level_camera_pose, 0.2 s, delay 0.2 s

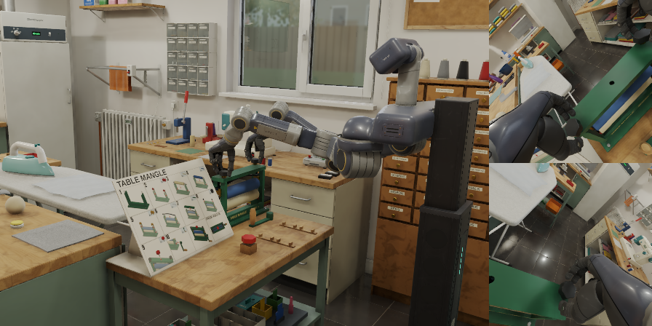R 55 431 1971, 1 100 0, -66 1 75, 39, tips 14 20 124, 24 73 125, 6 74 125, -10 41 60, -22 40 55. L -64 430 1747, 1 100 0, 66 -1 -75, 39, tips 16 -19 124, 24 -74 125, 6 -73 125, -10 -40 60, -22 -40 55. Base. Camera 644, 1 22 98, 100 -3 0
R514608743501600500434501575039t500500500i500500500m500500500r500500500l500500500 L484607687501600500566499425039t500500500i500500500m500500500r500500500l500500500 B500500500

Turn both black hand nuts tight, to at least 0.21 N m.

R514608743501600500400501504039t501500500m501500500r500499505l500500503 L484608687501600499600499496039t499500500r500500503l501501505
